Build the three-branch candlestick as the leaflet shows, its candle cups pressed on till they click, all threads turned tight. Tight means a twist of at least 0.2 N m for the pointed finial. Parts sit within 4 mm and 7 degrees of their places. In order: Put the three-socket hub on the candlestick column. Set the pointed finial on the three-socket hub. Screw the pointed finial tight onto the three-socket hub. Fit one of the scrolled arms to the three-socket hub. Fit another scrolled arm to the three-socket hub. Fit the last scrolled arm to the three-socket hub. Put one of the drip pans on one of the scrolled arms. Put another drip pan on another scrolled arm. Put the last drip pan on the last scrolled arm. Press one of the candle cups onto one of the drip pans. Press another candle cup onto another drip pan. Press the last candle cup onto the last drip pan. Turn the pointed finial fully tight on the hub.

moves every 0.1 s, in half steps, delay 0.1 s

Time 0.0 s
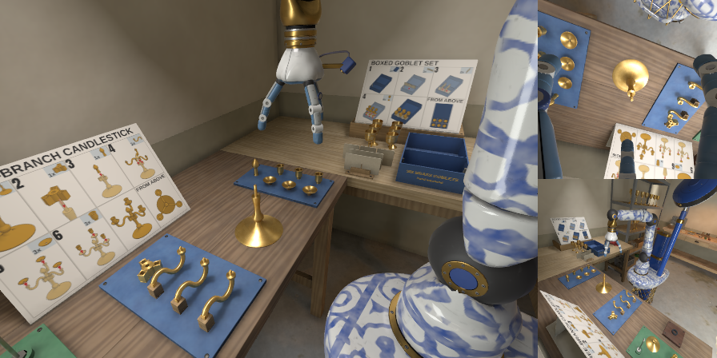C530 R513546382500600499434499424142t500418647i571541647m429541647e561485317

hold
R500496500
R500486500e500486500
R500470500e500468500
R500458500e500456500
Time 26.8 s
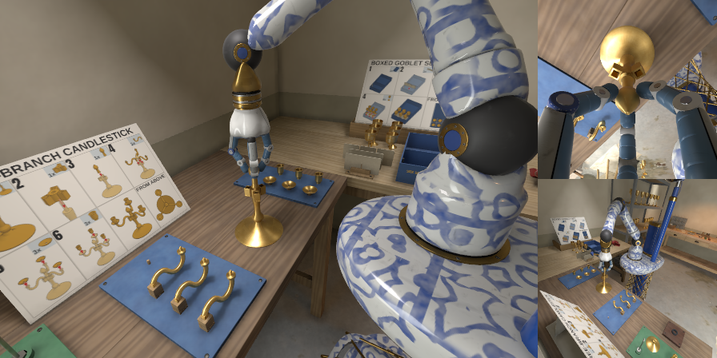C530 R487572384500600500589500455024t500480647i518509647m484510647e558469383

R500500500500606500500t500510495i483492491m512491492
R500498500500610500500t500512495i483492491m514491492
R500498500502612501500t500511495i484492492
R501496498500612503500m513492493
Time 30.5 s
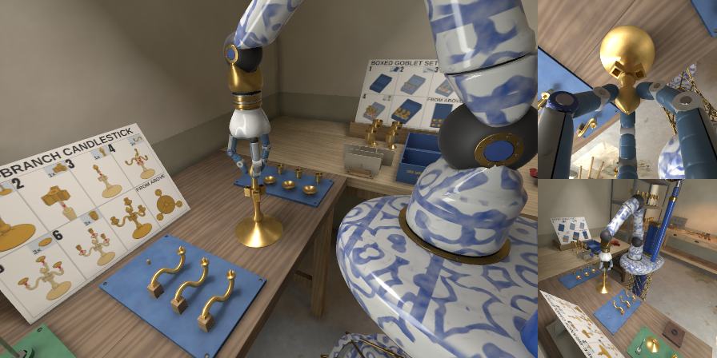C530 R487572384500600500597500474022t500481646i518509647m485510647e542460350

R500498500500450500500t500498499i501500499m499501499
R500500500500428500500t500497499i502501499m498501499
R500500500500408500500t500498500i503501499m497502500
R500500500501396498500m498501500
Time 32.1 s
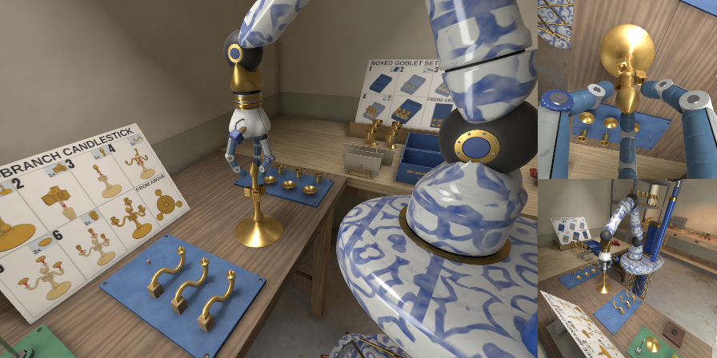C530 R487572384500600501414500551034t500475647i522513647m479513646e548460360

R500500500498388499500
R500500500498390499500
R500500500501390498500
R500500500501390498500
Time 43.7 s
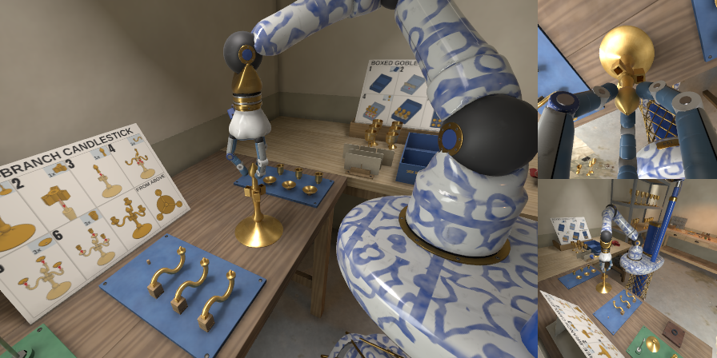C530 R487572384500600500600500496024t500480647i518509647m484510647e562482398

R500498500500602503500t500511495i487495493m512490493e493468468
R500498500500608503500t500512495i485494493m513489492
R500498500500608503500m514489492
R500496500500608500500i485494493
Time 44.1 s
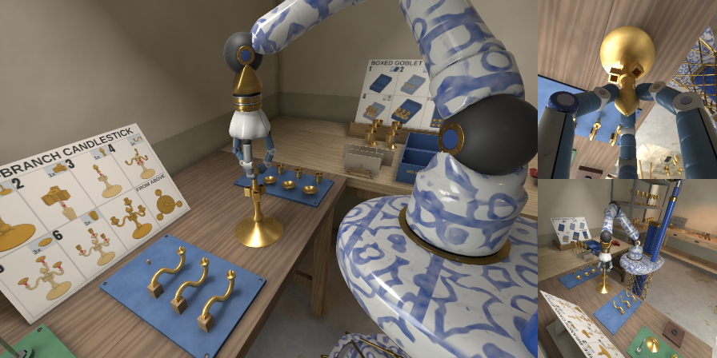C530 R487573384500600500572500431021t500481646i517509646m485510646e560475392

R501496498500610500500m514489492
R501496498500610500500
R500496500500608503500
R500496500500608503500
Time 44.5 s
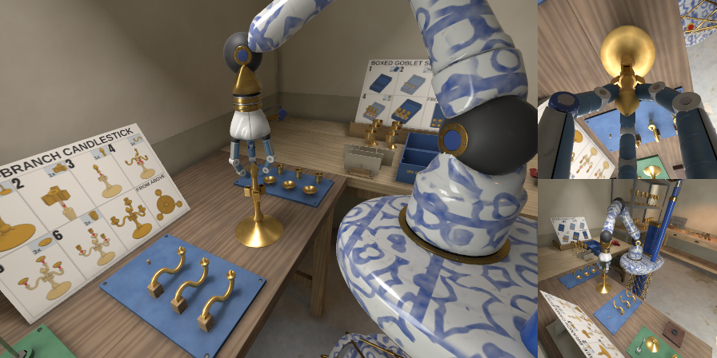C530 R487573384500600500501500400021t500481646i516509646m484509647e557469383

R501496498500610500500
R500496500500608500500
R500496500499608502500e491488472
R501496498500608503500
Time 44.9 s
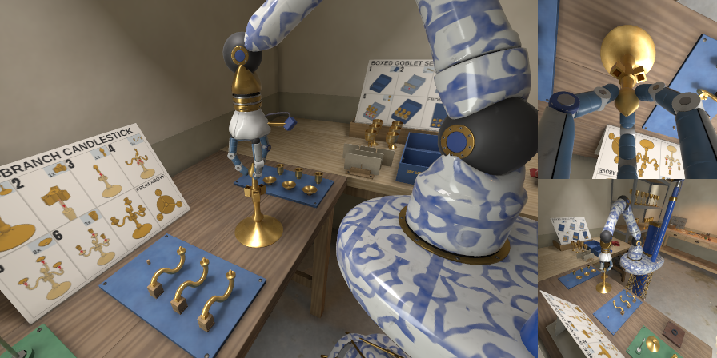C530 R487573384500600500429500429021t500481646i516509646m484509647e554465374

R501496498500610500500
R501496498500610500500m514488491
R500496500500608503500
R501496498500608503500
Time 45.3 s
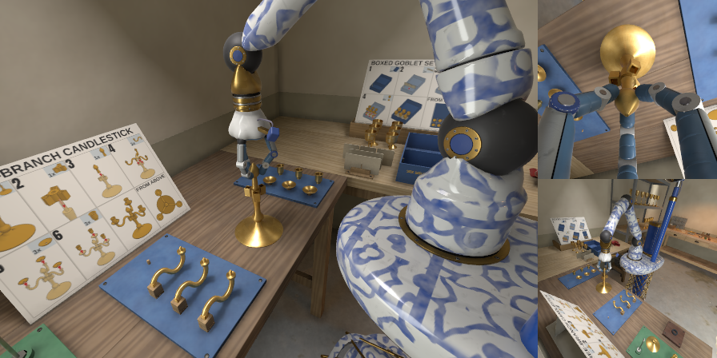C530 R487573384500600500400500502021t500481646i515509646m484509647e551462369

R501496498500608500500
R501496498500608500500
R501496498500610503500
R501496498500610503500e498496486
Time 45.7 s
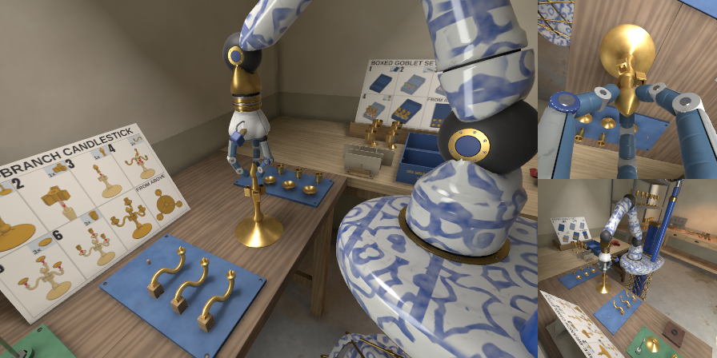C530 R487573384500600500431500572021t500482646i515510646m483509647e549461364

R501496498499608502500
R501496498500608500500i487492493
R501496498500608500500
R501496498499610502500
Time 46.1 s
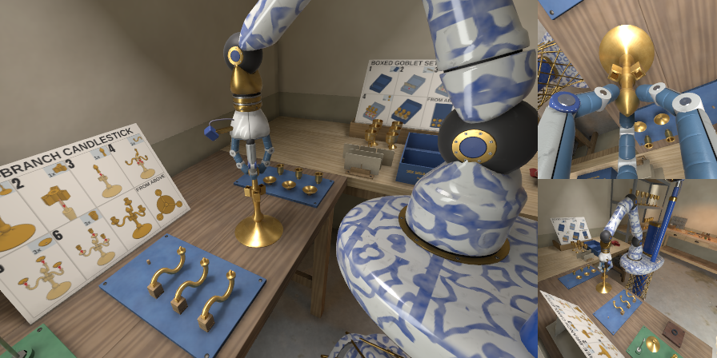C530 R487573384500600500514500599021t500482646i515510646m483509647e547461360

R501494498500610503500
R501494498502608501500
R501496498500608500500
R500496497499608502500
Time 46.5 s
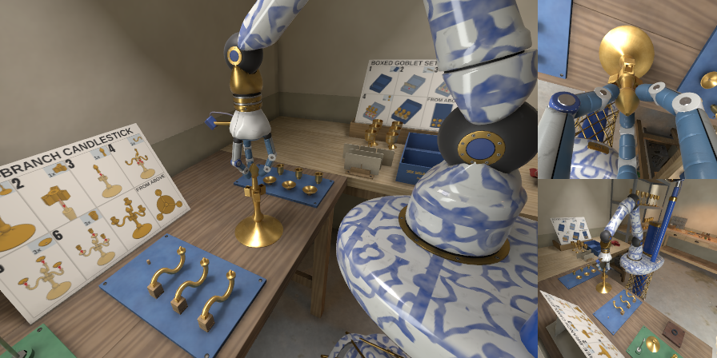C530 R487573384500600500574500567021t500482646i516510647m484509647e546460357

R500496497500606500500
R500496497500586500500
R500496497500562500500
R500494497502534501500
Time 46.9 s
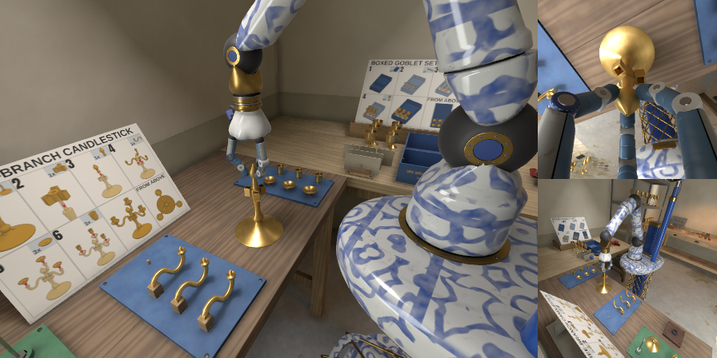C530 R487573384500600500600500500021t500482646i516510647m484509647e544460354

hold
R500496497500502500500
hold
R500500500
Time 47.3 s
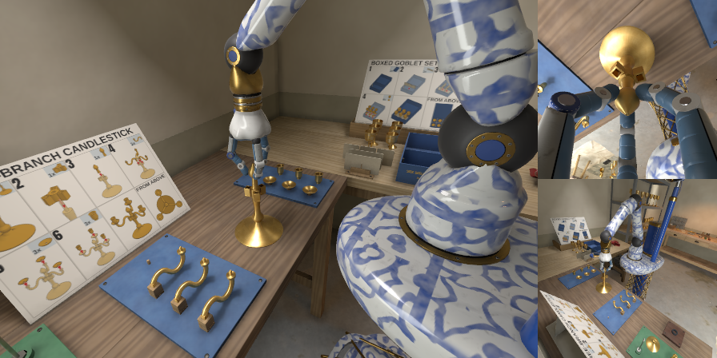C530 R487573384500600500599500484021t500482646i516509647m484509647e544460353

hold
R501498498
hold
R500500500500500500500
hold
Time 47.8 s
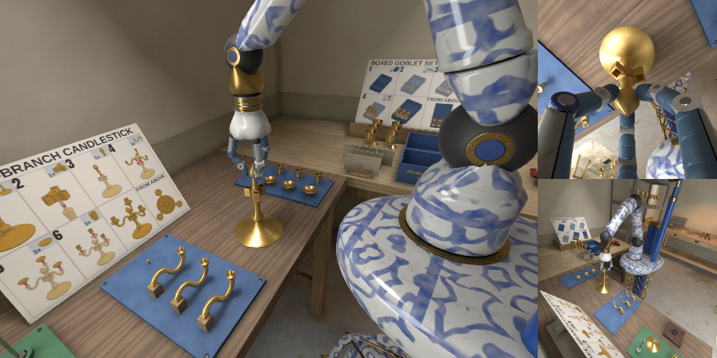C530 R487573384500600500599500484021t500482646i516509646m484509647e544460353

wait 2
Ri487493493m513489492
R501496498500498500500t500505498i494497497m506494497
R500494497500494500500t500499500i500500501m500500501
R500494497500486500500i501501500m499501500
R500496497500474500500t500499500i501501500m499501500
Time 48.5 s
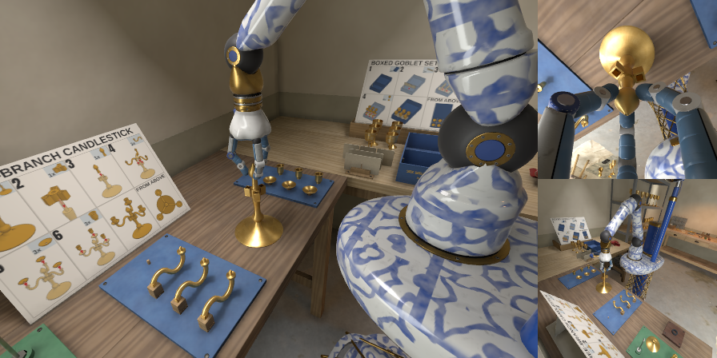C530 R487573384500600500599500486022t500480647i517510647m483509647e544460353

R500498500500450500500t500498500i501501499m498501499
R502500501500428500500t500497500i502501499m497502500
R502500501501410498500t500496500i504501499m496502500
R500500500501398498500i503501500m497502500
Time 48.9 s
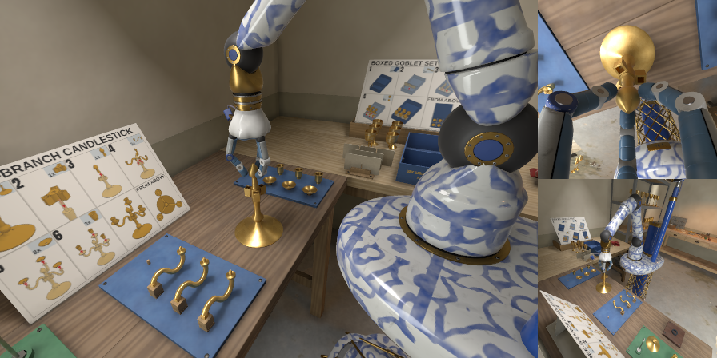C530 R487573384500600500598500520027t500478647i519512647m482511647e545460354

R500500500500392500500
R502500501498390499500
R502500501500392497500
R499500502501392498500
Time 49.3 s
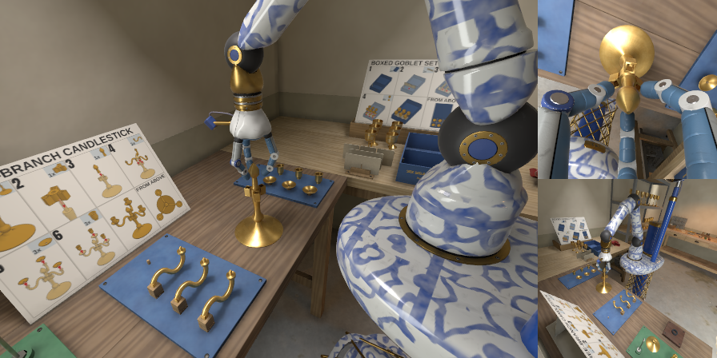C530 R487573384500600500556500583033t500475647i522513647m479512647e546460357

R500500500500390500500e511502520
R500500500500390500500
R502500501500392497500
R500500500500392497500
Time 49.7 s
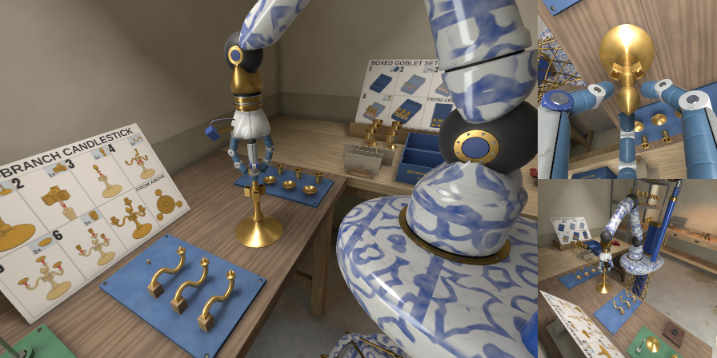C530 R487573384500600500470500595034t500475647i522513647m479512647e548461361

R500500500500390500500
R500500500500390500500
R500500500500392497500e511506527
R500500500500392497500
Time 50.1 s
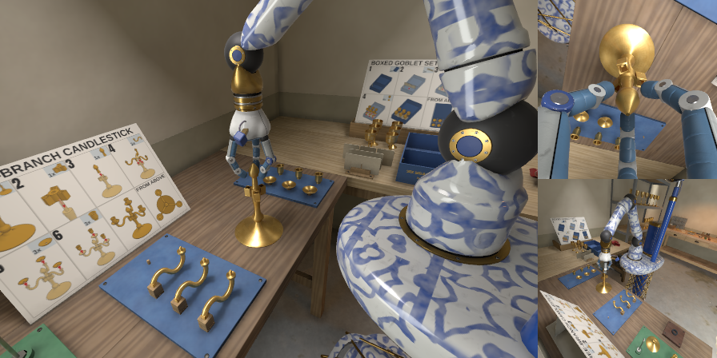C530 R487573384500600500416500554034t500475647i522513647m479512647e550461364

R500500503500392500500
R500500500500390500500
R500500500501390498500
R500500500500392497500e513512531
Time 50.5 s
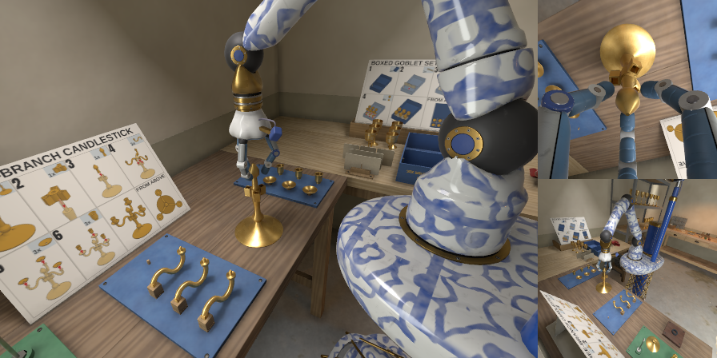C530 R487573384500600500403500477034t500475647i522513647m479512647e552462369

R500502500500392497500
R500500500500390500500
R500500500500390500500
R500500500501392498500e516520540
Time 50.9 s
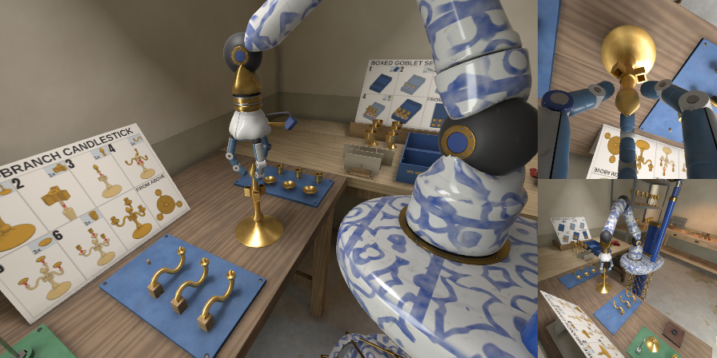C530 R487573384500600500449500414034t500475647i522513647m479512647e555465375

R502502501501392498500
R500502500498392499500
R500500500500390497500
R500500500501390498500
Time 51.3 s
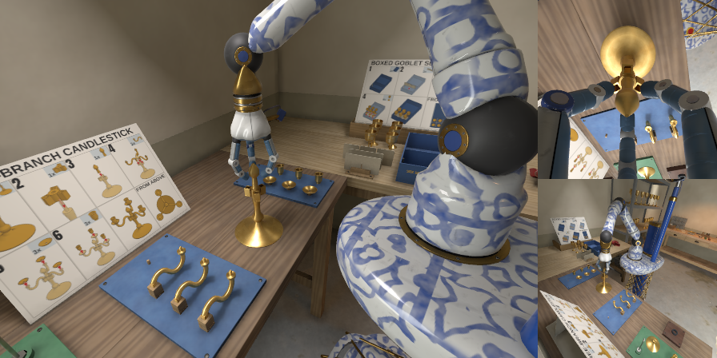C530 R487573384500600500526500403034t500475647i522513647m479512647e558470384

R500500500500392500500
R500500500498392499500
R500502500500392497500
R500502500500396500500e510538541
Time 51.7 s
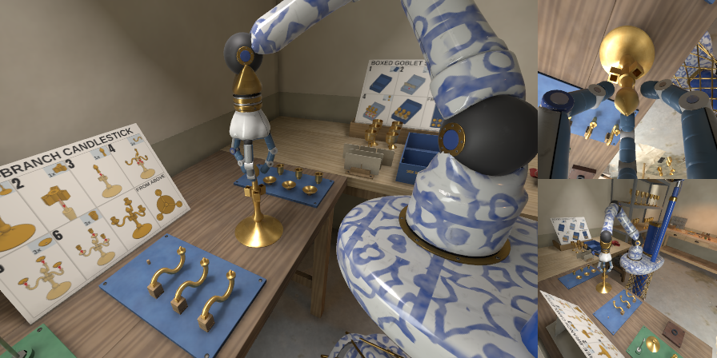C530 R487573384500600500592500460034t500475647i522513647m479512647e561478394

R500500500500412500500
R502500501500436500500
R500500500500466500500
hold
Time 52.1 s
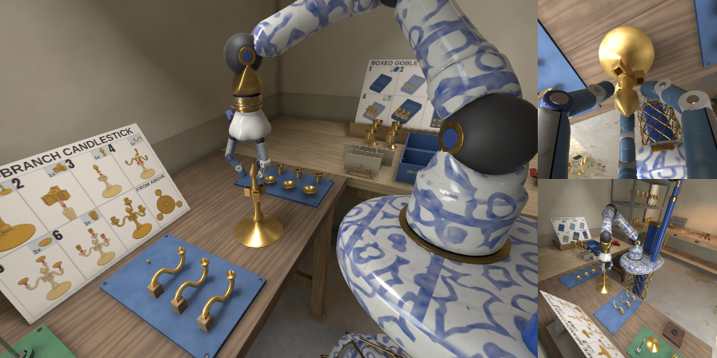C530 R487573384500600500599500513034t500475647i522513647m479512647e562482399

hold
hold
R500500500500502500500t500506500i495497500m505497500e500506503
R500500500500504500500e499506504
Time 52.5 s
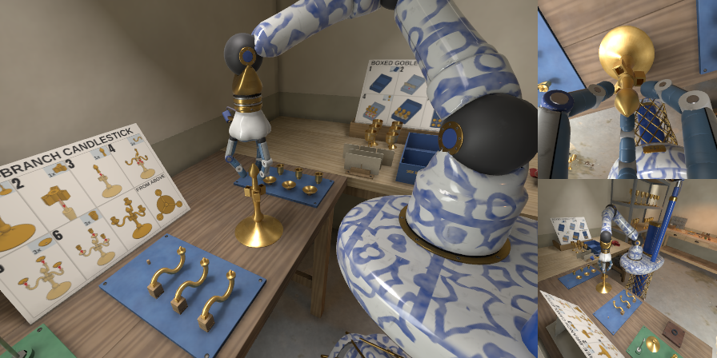C530 R487573384500600500598500518032t500476647i521512647m479512647e562483399

R500500500500504500500t500506500
R501500498500506500500t500504500i495497500m505497500
R501500498500514500500t500501500i495497500m501499500
R500500500500526500500t500504498i496498498m504497498
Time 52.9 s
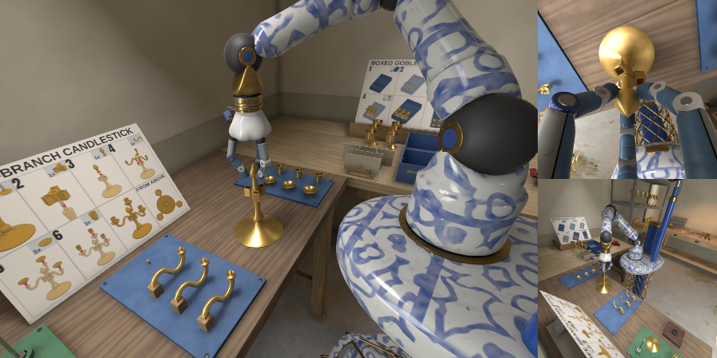C530 R487573384500600500599500514023t500480648i517510647m483510647e562483400

R500500500500548500500t500509496i490495495m509494495
R500500500500572500500t500513494i486493492m513491492
R500500500500592500500t500511495i488494494m511492494
R500498500502602501500t500511495i487493493m512492493
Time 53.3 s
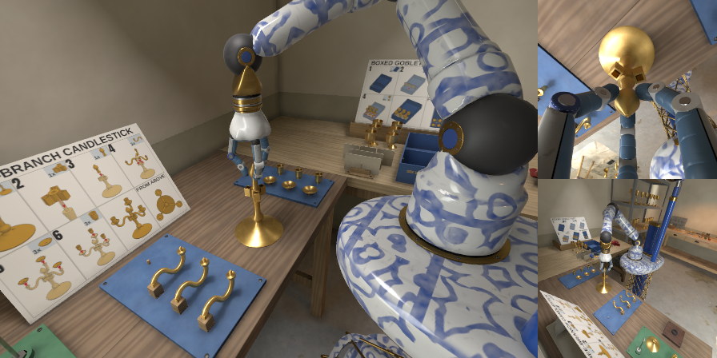C530 R487573384500600500596500473021t500481647i516509647m484510646e561480396

R500498500500608503500t500512494i486492492m513491492
R500498500500608503500t500513494i485492491m514490492
R500498500499608502500
R500498500500608500500i485492492
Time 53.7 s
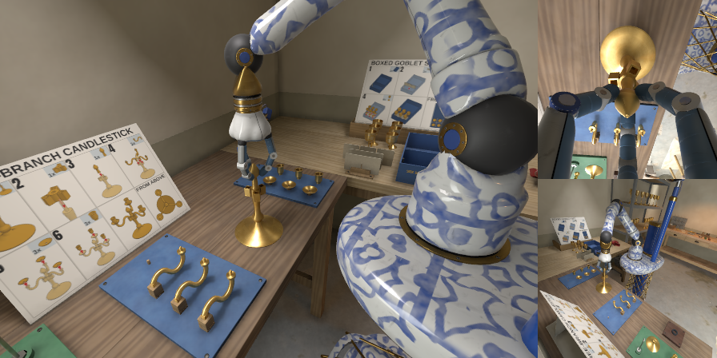C530 R487573384500600500549500413020t500482647i516509646m484510646e559472388

R500496500500610500500e487478462
R500496500502610501500
R500496500500608503500
R500496500499608502500
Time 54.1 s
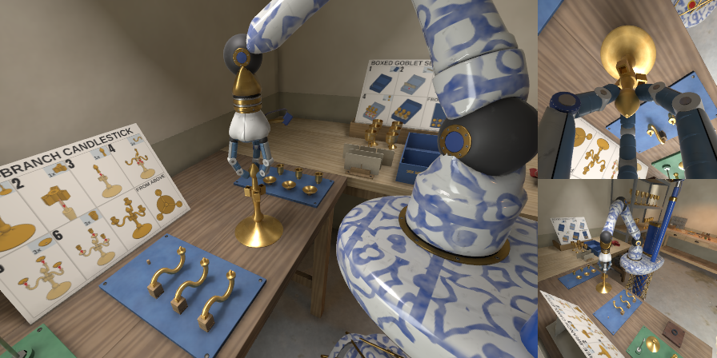C530 R487574384500600500472500404021t500482647i516509646m484510646e556467379

R500496500499608502500
R500496500500608500500
R501496498502610501500
R501496498502610501500
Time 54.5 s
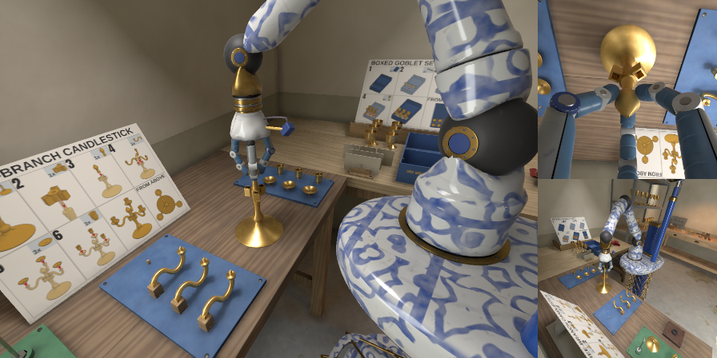C530 R487574384500600500412500453021t500482647i516509646m484510646e553464372

R501496498499608502500
R500496500499608502500e493494483
R500496500500608500500
R500496500502608501500
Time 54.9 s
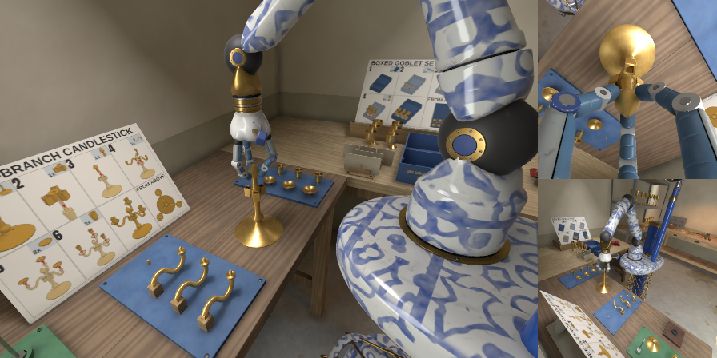C530 R487574384500600500405500530021t500482647i516509646m484510646e550462367

R501496498500610503500m513489492
R501496498500608503500
R500496500500608500500
R501496498500608500500
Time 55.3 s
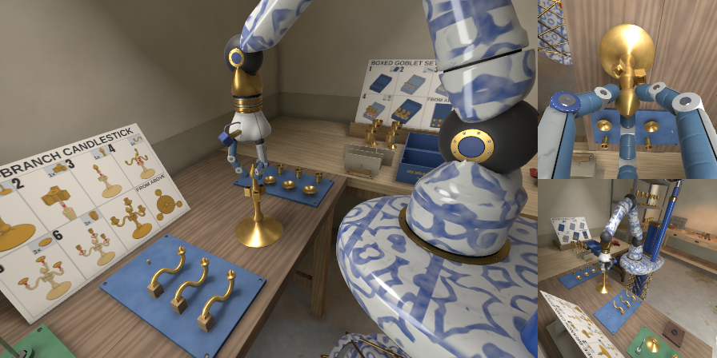C530 R487574384500600500455500589021t500482647i516509646m484510646e548461362

R501496498500610503500
R501496498500610503500
R501496498500608500500
R501496498500608500500
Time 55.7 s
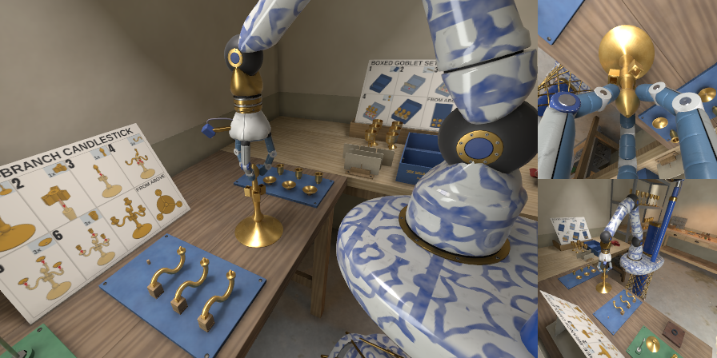C530 R487574384500600500533500594021t500482647i516510646m484510646e546460359

R501496498502608501500
R501496498500610503500e498498489
R501496498499610502500
R501496498500604500500
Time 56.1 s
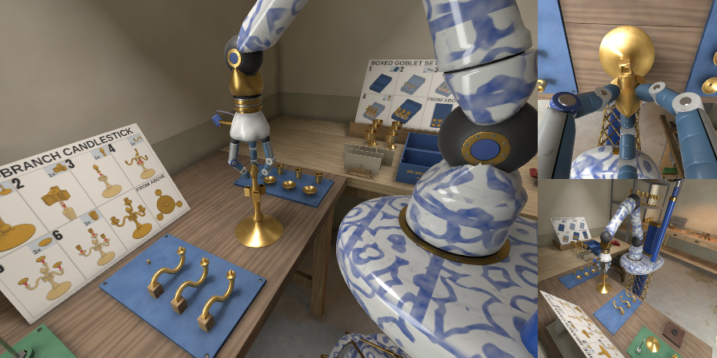C530 R487574384500600500591500542021t500482647i516509646m484510646e545460356

R500496497500586500500
R501496498500564500500
R501496498500536500500
hold
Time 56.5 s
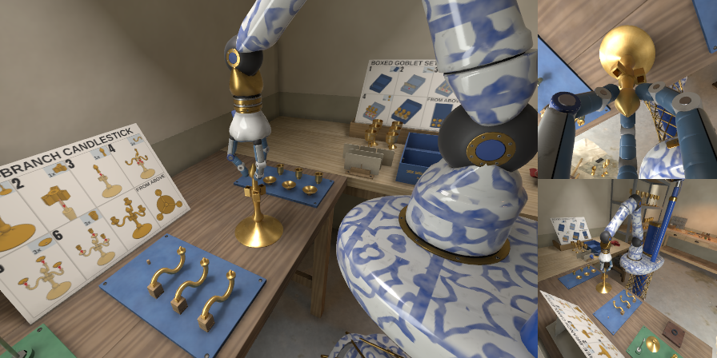C530 R487574384500600500599500487021t500482647i516509647m485510646e543460354

hold
hold
R500496500500498500500t500506497i492496496m506494496
R500494500500494500500t500499500i500499500m501500500
R500496500500486500500i501500500m499500500
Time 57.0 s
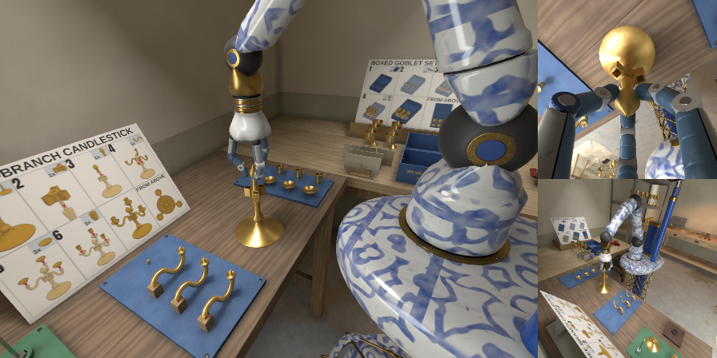C530 R487574384500600500599500485021t500482647i516509647m484510646e543460353

R500496500500474500500t500499500i501501500m499501500
R500496500500452500500t500498500i501501500m498501500
R500498500500428500500t500497500i502501500m498501500
R501500498500408500500t500495500i504502500m496502500
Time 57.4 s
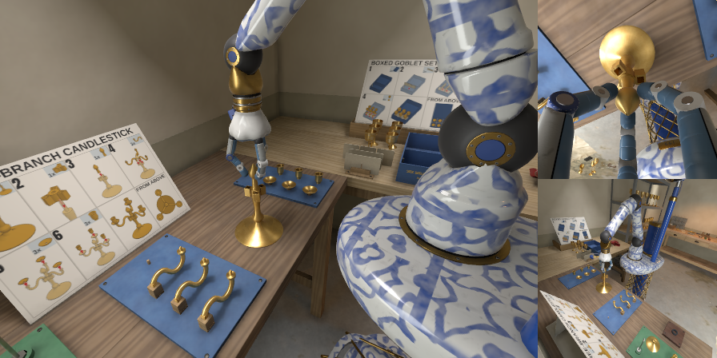C530 R487573384500600500600500506026t500479647i518511647m482511647e544460354

R502500501501398498500t500497500
R502498501501392498500
R500498500500390500500i501501500e511502520
R500500500498390499500
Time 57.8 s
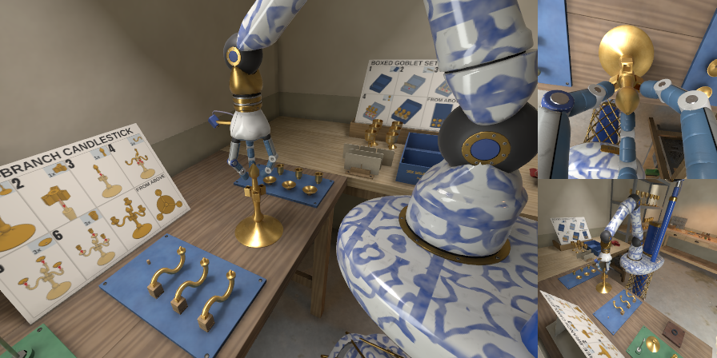C530 R487573384500600501571499570033t500475647i522512647m479513647e545460356

R502500501500390497500
R500500500501390498500
R500498500500392500500
R500498500498392499500
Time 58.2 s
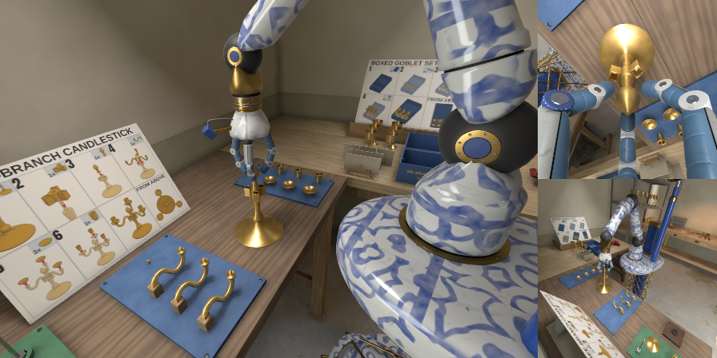C530 R487573384500600501488499599034t500475647i522513647m479513647e548460360

R500498500498390499500
R500500500500390497500e513504524
R500500500501390498500
R500500500500392500500
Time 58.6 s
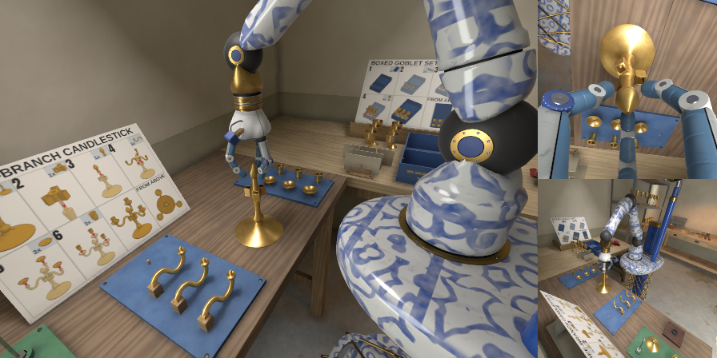C530 R487573384500600500427500568034t500475647i522513647m479513647e549461363

R500498500498390499500
R500498500500390497500
R500500500501392498500
R500500500500392500500e514510529
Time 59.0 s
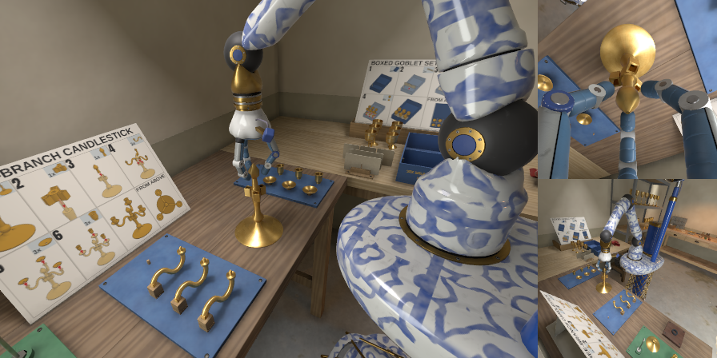C530 R487573384500600500400500495034t500475647i522513647m479513647e551462368

R500498500498390499500
R502498501500390497500
R500500500501390498500
R498500499500390500500e515516537
